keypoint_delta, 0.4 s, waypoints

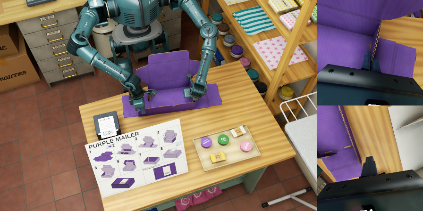R -122 1456 900, 16 98 -15, 11 -17 -98, 0. L 133 1543 1066, -7 85 52, 99 0 14, 3. Base. Camera 2442, -3 84 54, 100 3 0

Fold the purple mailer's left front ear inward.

R503548491500500502501500502 L500507499496498503505498504 B500500500
